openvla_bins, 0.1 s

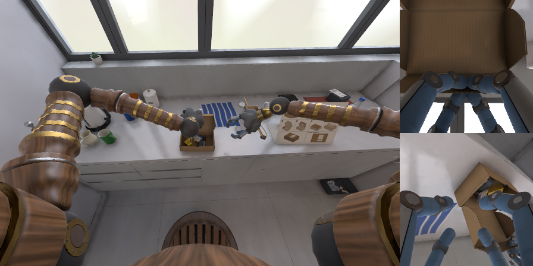R 209 -25 820, -54 35 77, -82 -45 -37, 64, tips 0 -42 179, 42 0 179, 0 42 179, -42 0 178. L -39 -107 827, 1 -31 95, -71 66 22, 8, tips 0 14 176, 12 1 176, -1 -14 176, -13 -2 176. Base. Head 0 52. Camera 827, 0 -62 -79

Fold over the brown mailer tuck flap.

128 128 128 128 128 128 84 128 128 128 128 128 128 128 128 128 128 128 128 128 128 128 128 128 128 15 128 130 128 129 128 128 128 127 128 127 128 128 128 128 128 128 128
